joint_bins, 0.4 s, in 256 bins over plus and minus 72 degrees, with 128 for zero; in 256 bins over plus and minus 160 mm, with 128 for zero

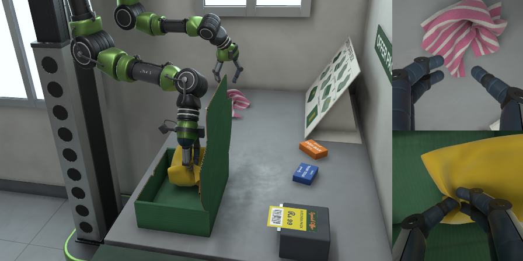R joints 14 1 85 -34 -78 -100, 450 -363 92, -1 9 -100, -1 100 9, 0, tips 0 -7 146, 12 6 147, -12 7 147. L joints -9 -11 102 -28 -62 -134, 451 207 132, 0 0 -100, 86 51 0, 36, tips 0 27 145, 12 -26 147, -12 -26 146. Torso joints 816. Base. Camera 742 -1300 724, -24 85 -47, 97 25 -5

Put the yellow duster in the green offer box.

151 144 96 143 149 110 0 128 128 128 128 128 128 128 128 128 128 128 128 128 128 128 74 128 128 128 128 128 128 128 128 128 128 128 128 128
